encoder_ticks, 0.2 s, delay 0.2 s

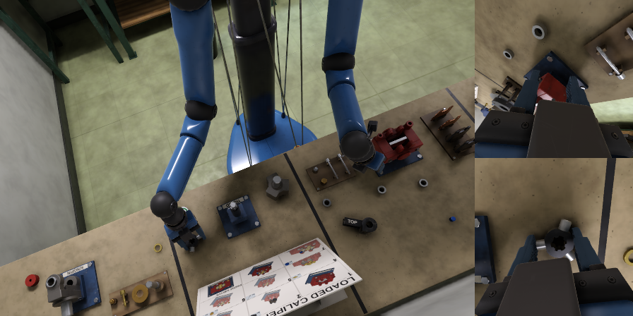R joints 39 14 80 15 -81 -50, 499 -479 18, 34 6 -94, 17 -98 0, 56. L joints -22 16 90 -28 -111 -45, 515 147 104, 7 45 -89, -84 -46 -30, 45. Torso joints 804. Base. Camera 757 -296 1071, -41 5 -91, 36 93 -11
2491,2203,2960,2222,1132,1483,56,1797,2233,3071,1725,791,1534,45,804,0,0,2048

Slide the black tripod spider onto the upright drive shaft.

2485,2195,3032,2216,1074,1529,47,1798,2232,3072,1725,791,1534,45,804,0,0,2048
